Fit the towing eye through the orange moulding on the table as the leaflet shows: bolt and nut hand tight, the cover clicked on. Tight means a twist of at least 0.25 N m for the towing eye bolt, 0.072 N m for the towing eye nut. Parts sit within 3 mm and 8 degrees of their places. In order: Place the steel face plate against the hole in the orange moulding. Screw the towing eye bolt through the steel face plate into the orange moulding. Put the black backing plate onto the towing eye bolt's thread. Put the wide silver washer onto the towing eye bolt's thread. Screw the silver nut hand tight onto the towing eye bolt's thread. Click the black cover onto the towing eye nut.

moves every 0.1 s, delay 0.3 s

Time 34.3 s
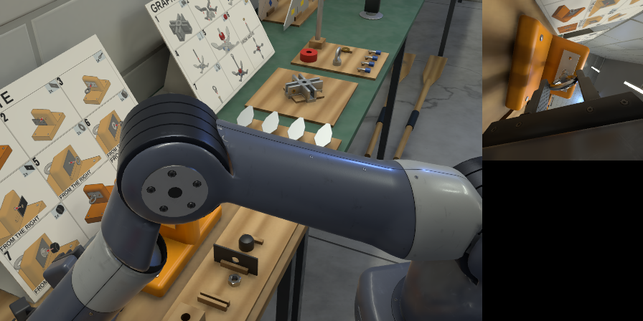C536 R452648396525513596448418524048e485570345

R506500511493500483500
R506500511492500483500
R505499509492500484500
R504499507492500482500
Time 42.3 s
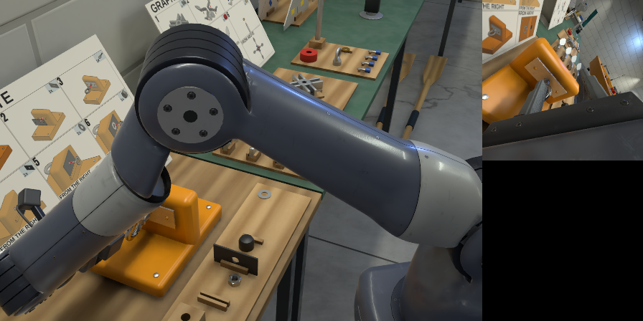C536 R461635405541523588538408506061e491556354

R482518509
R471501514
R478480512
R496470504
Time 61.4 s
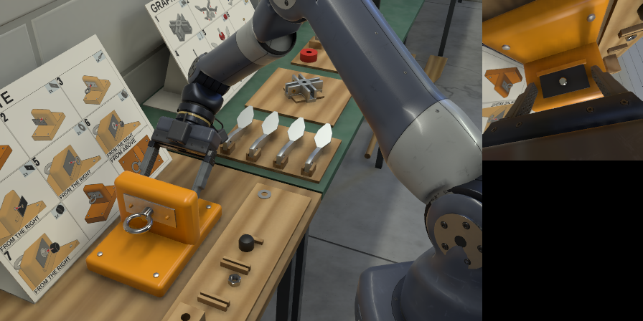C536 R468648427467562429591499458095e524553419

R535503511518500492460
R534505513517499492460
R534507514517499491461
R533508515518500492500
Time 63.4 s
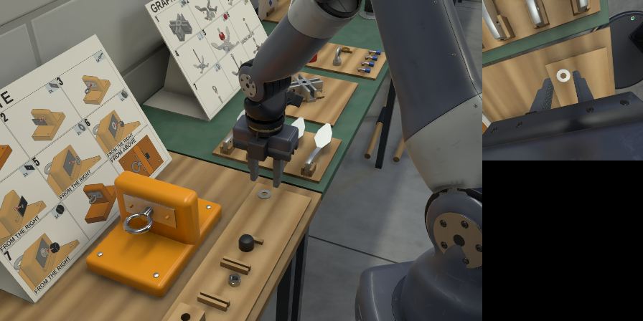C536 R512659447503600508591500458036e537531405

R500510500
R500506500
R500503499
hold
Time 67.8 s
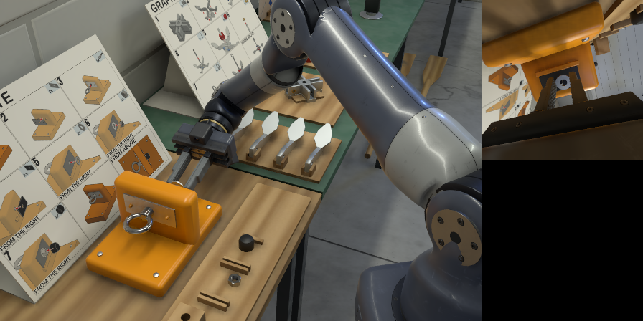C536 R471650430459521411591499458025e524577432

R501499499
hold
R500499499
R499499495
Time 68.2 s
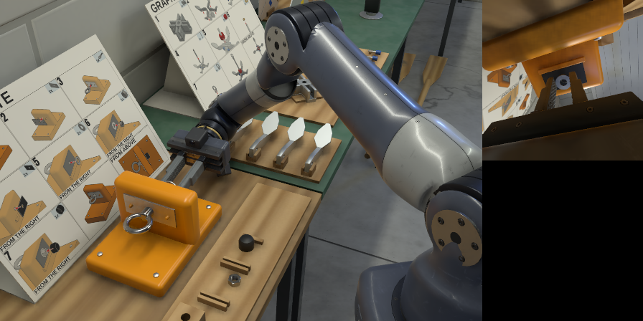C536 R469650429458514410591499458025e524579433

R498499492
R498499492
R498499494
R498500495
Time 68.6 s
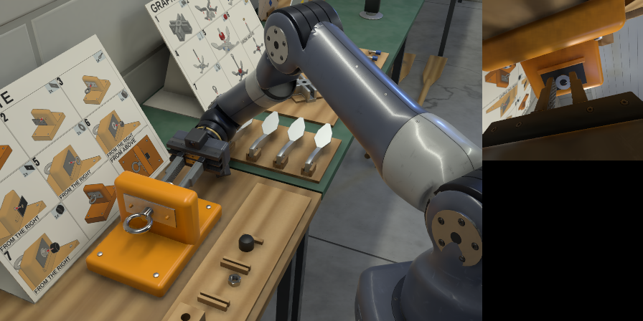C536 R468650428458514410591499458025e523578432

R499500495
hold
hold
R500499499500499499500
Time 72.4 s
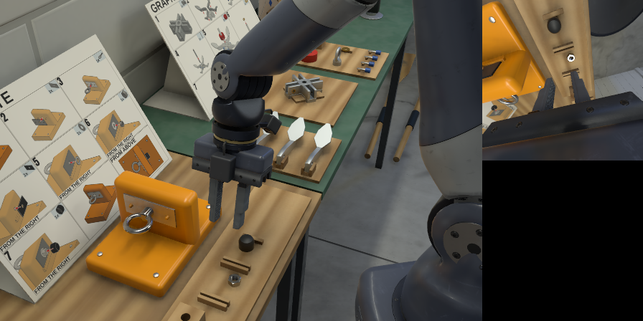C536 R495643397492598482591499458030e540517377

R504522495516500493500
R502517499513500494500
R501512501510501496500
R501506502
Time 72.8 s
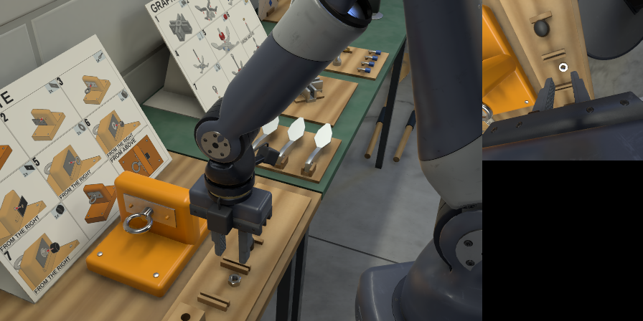C536 R496653391504600507591500458030e530520371

hold
R501500500500500500500
hold
R500500500
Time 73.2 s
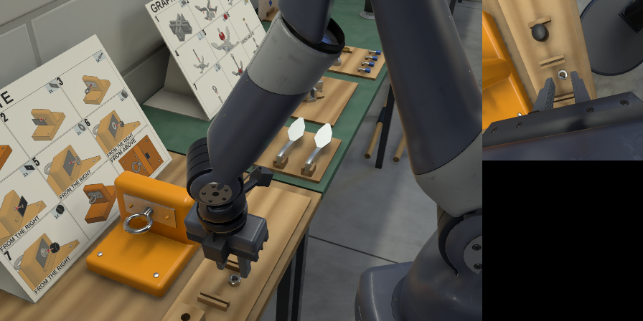C536 R497658391509598519590500457030e525523370

hold
hold
hold
R501500501
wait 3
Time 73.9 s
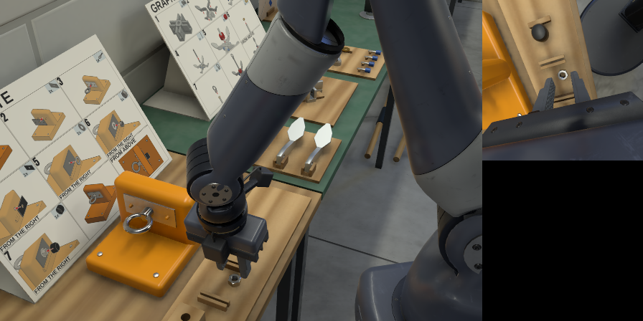C536 R497658390509598519590500457030e524523370

R501507501500496500500
R501514502500493500500
R500516502500492500500
R500513502500492500500
R501509501500494500500
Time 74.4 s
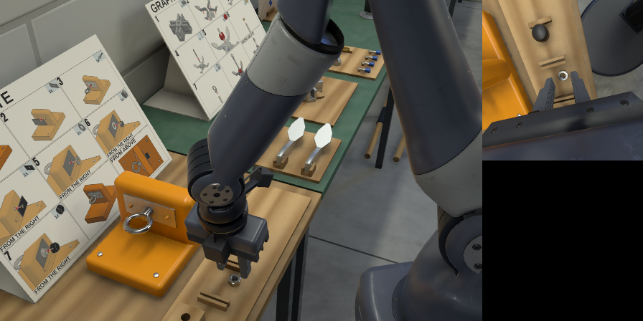C536 R497660391508598519592500461030e522525371

R501506500500496500500
R500503500
hold
hold
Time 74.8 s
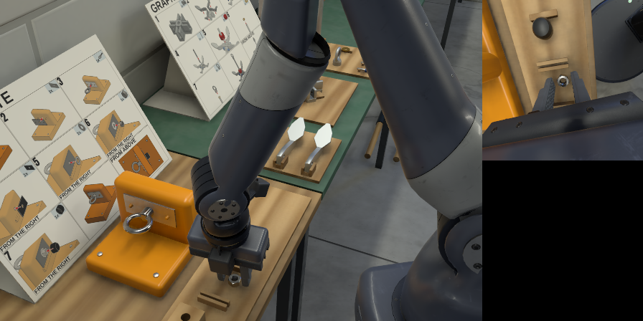C536 R497666392506598520596500471030e518528372

hold
R501500500500500500470
hold
hold
hold
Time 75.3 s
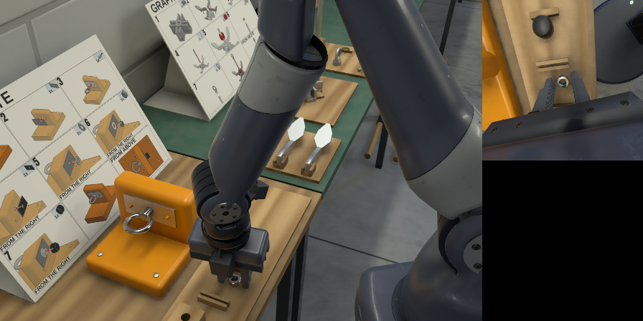C536 R497666391506598520596500472030e518528372

hold
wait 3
R500490501
R501481502499499501500
R502479507494498505500
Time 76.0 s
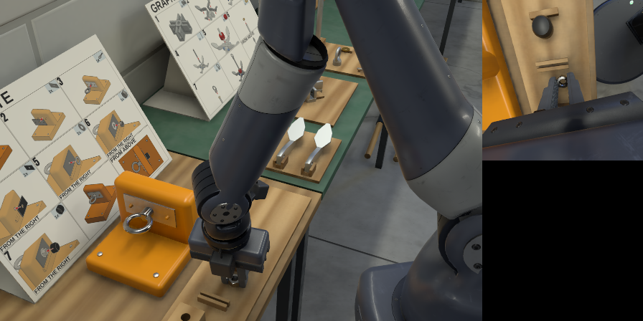C536 R497666391506598520596500472018e518528372

R502482513489496509500
R501484517487495512500
R499486519488494512500
R496488521488494512500
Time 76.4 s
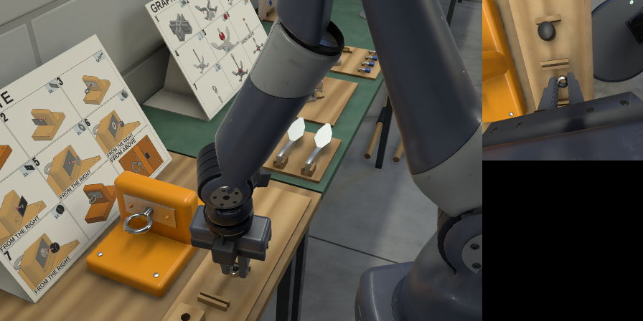C536 R497659394501599514596503474018e529522375

R495490521487494512500
R494492521486494513500
R492492522487494513500
R491493522487494513500
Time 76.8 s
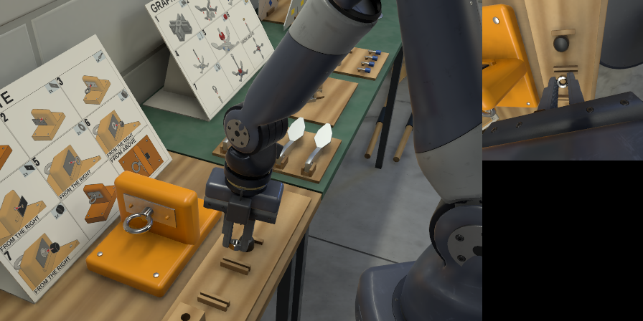C536 R497653402483598495597516480018e538520384

R490494522487494513500
R489495522487494513500
R489496521486494513500
R489497521487494513500
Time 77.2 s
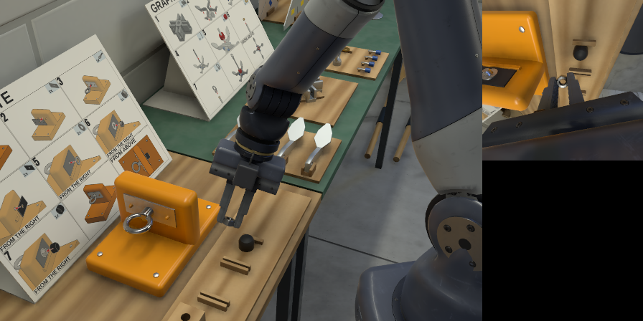C536 R494650412466590473594531483018e540524397

R488497521487494513500
R486497520487494512500
R485499519487495512500
R483500517486495512500
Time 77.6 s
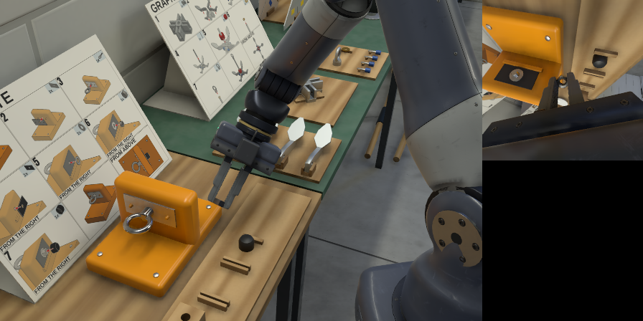C536 R489649422453574453588545484018e539535412

R481500515486495512500
R479500511487494513500
R478501506487494513500
R478501500487495512500
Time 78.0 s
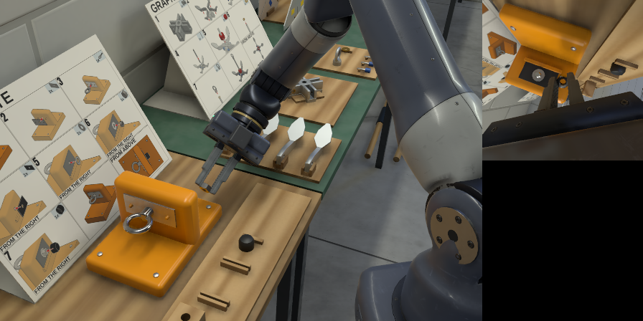C536 R482648430446553435580557480018e536550425

R480500494487495512500
R486499491489496510500
R491499491492497507500
R496499494496499504500
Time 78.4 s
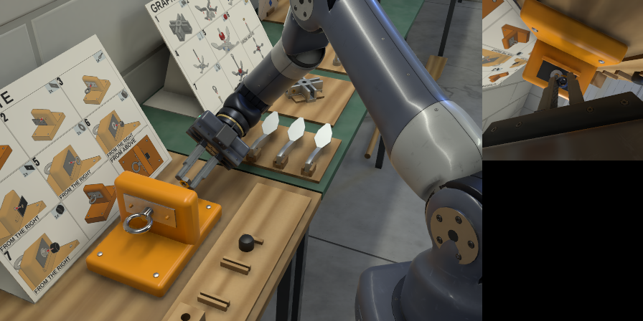C536 R472649432445529422570567475018e529567431

hold
hold
R500499499500500500500
R500499499
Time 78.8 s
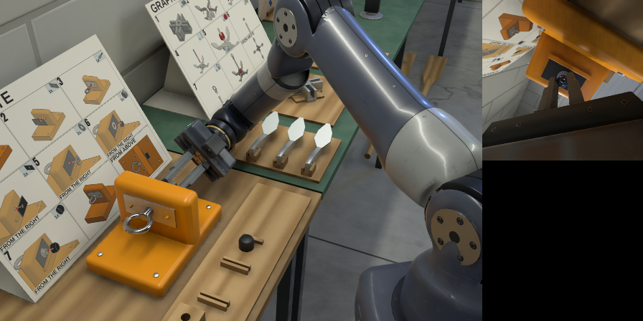C536 R469649429445516418565570470018e527572432

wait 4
R499499496
R498499493
R498499494
R499499495
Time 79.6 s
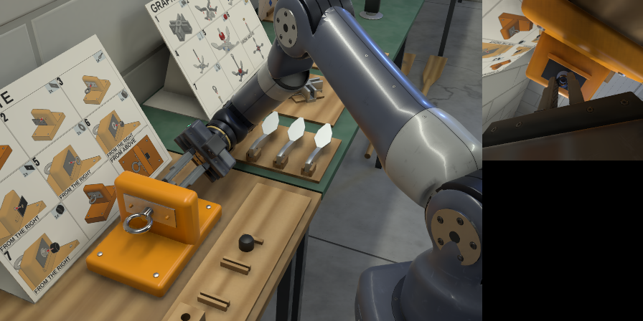C536 R469649429445516418565570470018e527572432

R499499496
R499500496499500497500
R499500497491499479500
R500500497482499461500
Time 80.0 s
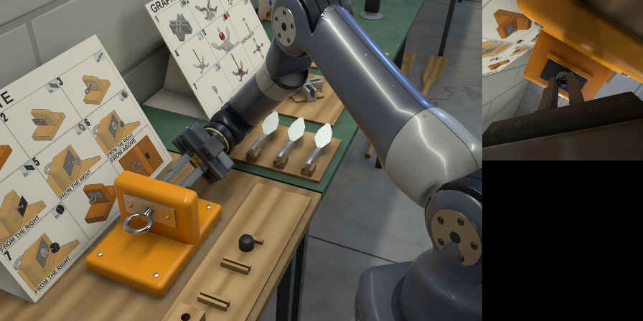C536 R468648427445515418565570470018e526571431

R500500497478500452500
R500500497478500450500
R500500497478500451500
R500500497479500454500
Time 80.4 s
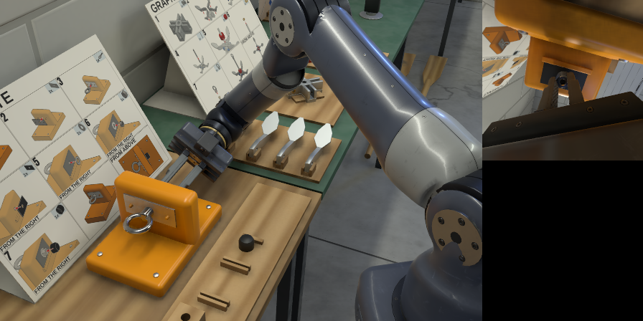C536 R468649427453520414586533461018e524572430

R500500499487500471500
R501500502496500489500
hold
hold
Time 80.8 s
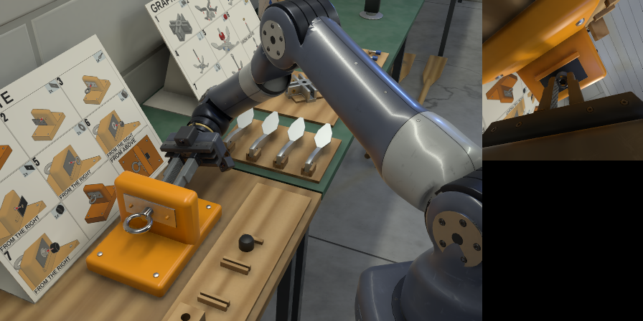C536 R468649426467519408583460462018e521578430

R500500501500500500515
R500501500501500501506
R501508500504500507500
R501511500507500513500
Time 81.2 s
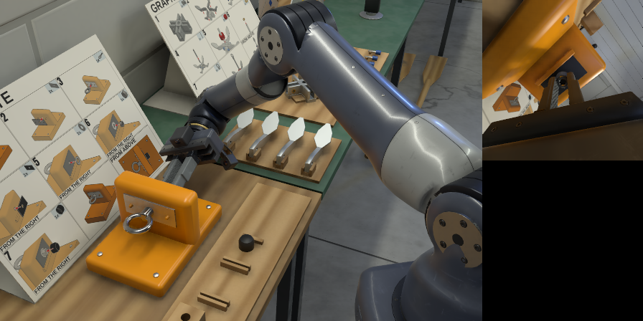C536 R468649427468519407582456463021e521578430

R496493501507500515500
R493473501508500517500
R499475498508501517500
R506492496507501516500
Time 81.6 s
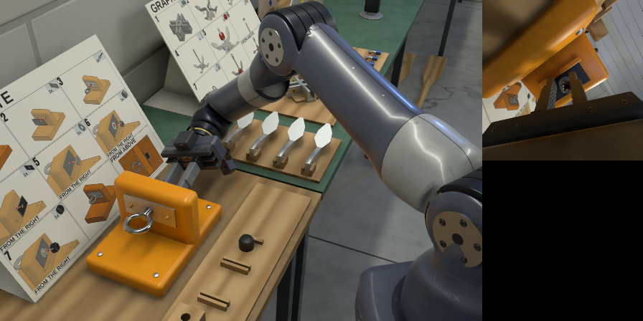C536 R468650427465520409588473460025e522577431

R507515497505500511500
R503530500503500506500
R498525501
R495506502
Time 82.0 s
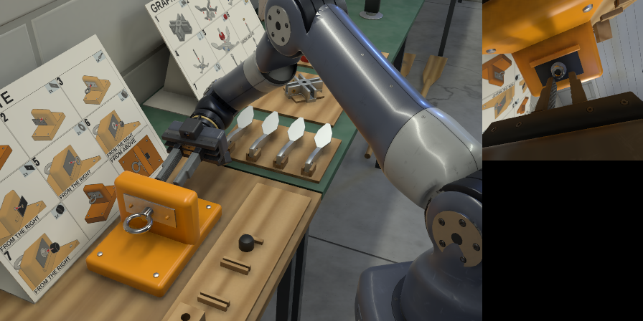C536 R468646426459521411591497458025e523571430

R495482501
R498468498
R502473497
R506493496
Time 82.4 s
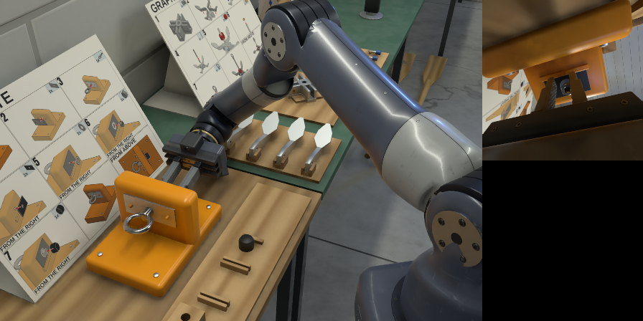C536 R467650427460521411591499458025e523575430

R506517497
R502531499
R498524501
R495506502
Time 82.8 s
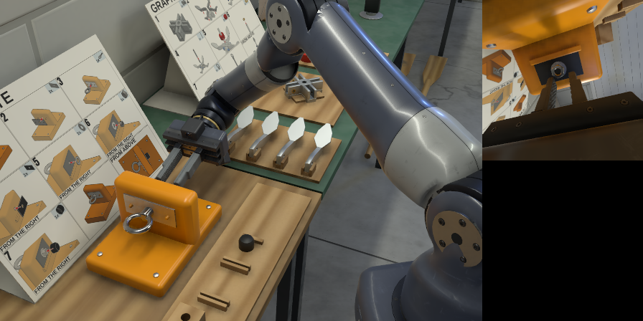C536 R468647426459522412591500458025e524571430

R494482501
R498468498
R502473497
R506492496
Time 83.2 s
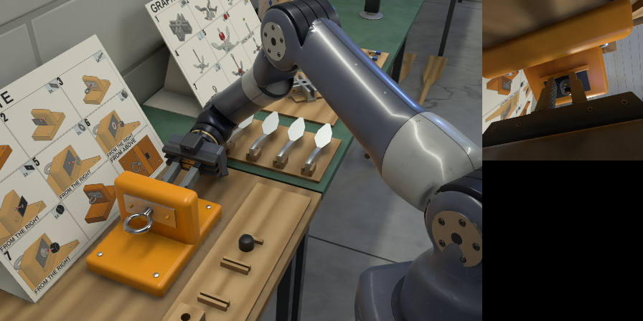C536 R467650427460521411591499458025e522575430

R506517497
R502531500
R498525501
R495506502
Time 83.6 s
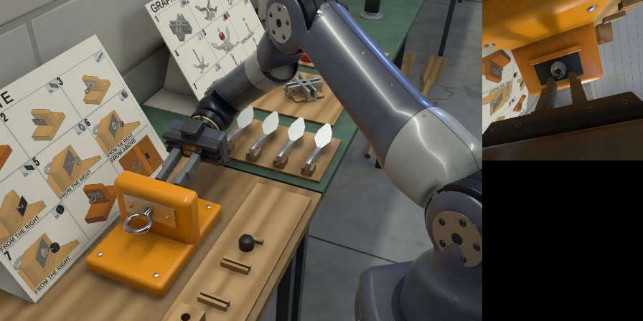C536 R468646426459522411591500458025e523571429

R495482501
R498468498
R502473497
R506491496
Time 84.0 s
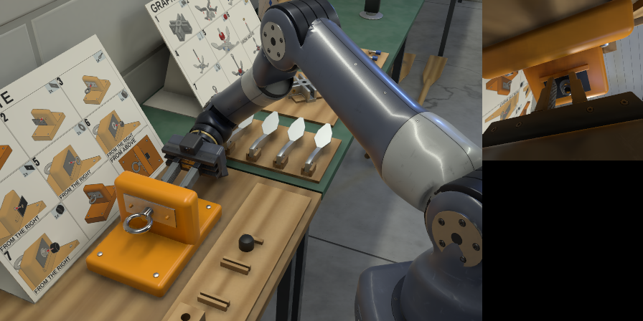C536 R467650426460521411591499458025e522575430

R506517497
R502531500
R498525501
R495507502
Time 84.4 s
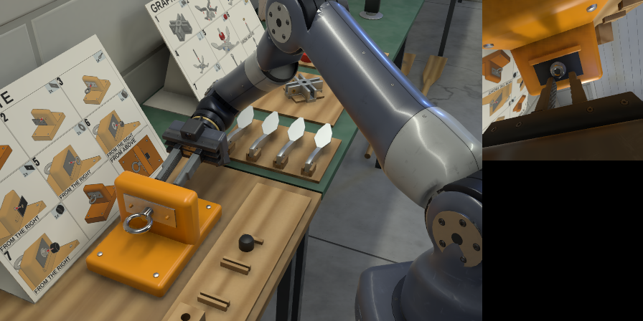C536 R468646425459522412591500458025e523571429

R495482501
R498467499
R498473499
hold
